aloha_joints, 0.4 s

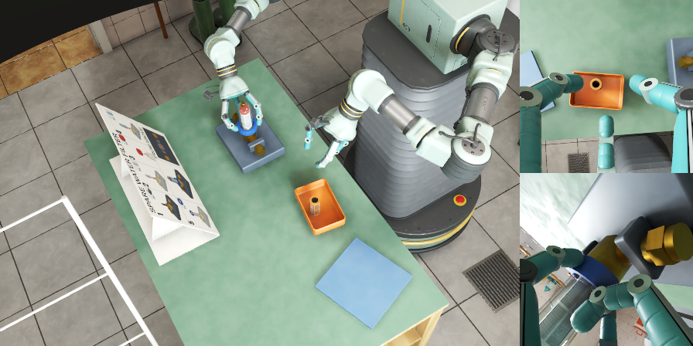R joints 73 39 -81 70 -80 68 -19, 614 -137 86, 11 71 -70, -93 -17 -31, 50, tips 0 -35 143, -18 -10 95, -35 24 150. L joints 97 44 -83 121 -145 106 -21, 541 173 252, 54 -5 -84, 35 -90 28, 55, tips 0 36 146, 31 -18 147, -31 -18 146. Torso joints 347. Camera 1020 938 1603, -20 -50 -84, -87 49 -9
[1.694, 0.762, -1.444, 2.110, -2.522, 1.850, -0.371, 0.39, 0.000, 0.036, 0.146, 0.031, -0.018, 0.147, -0.031, -0.018, 0.146, 1.276, 0.677, -1.408, 1.229, -1.399, 1.190, -0.333, 0.35, 0.000, -0.035, 0.143, -0.018, -0.010, 0.095, -0.035, 0.024, 0.150, 0.347]

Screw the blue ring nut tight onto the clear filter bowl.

[1.694, 0.761, -1.444, 2.110, -2.522, 1.850, -0.372, 0.39, 0.000, 0.036, 0.146, 0.032, -0.017, 0.146, -0.031, -0.018, 0.147, 1.251, 0.788, -1.442, 1.535, -1.613, 0.862, 0.306, 0.25, 0.000, -0.019, 0.138, -0.018, -0.011, 0.096, -0.020, 0.011, 0.146, 0.347]
